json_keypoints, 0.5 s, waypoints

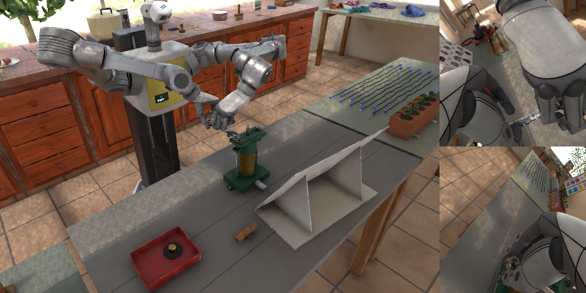R 509 -61 203, 17 -1 -99, 6 100 0, 5, tips 17 40 134, 25 61 135, 7 61 135, -11 43 71. L 581 -64 221, -19 -4 -98, 1 100 -4, 9, tips 17 -32 122, 18 -69 124, 7 -47 80, -11 -43 71. Base. Camera 1269 -652 765, -63 53 -57, 65 76 -3
{"right": {"points": [488.4, -60.2, 321.0, 507.7, -73.6, 202.6, 509.3, -48.8, 202.7], "thumb": [16.8, 39.8, 134.3], "index": [25.1, 60.7, 135.2], "middle": [7.0, 61.0, 135.2], "ring": [-11.0, 43.4, 71.2]}, "left": {"points": [603.2, -59.8, 338.8, 580.8, -49.8, 220.4, 580.5, -78.9, 221.6], "thumb": [16.7, -32.4, 121.9], "index": [18.4, -68.9, 123.5], "middle": [7.1, -46.6, 80.3], "ring": [-10.7, -43.4, 71.2]}, "base": [0.0, 0.0, 0.000]}

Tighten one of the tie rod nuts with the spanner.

{"right": {"points": [490.6, -28.5, 321.2, 509.1, -43.2, 203.0, 512.5, -21.0, 202.9], "thumb": [17.6, 42.0, 133.7], "index": [25.1, 60.6, 135.2], "middle": [7.1, 61.5, 135.0], "ring": [-11.0, 43.4, 71.3]}, "left": {"points": [605.1, -48.7, 338.5, 584.8, -34.9, 220.2, 579.3, -63.3, 221.3], "thumb": [16.4, -32.4, 121.8], "index": [18.4, -68.7, 123.4], "middle": [7.1, -46.8, 79.9], "ring": [-10.7, -43.3, 70.7]}}
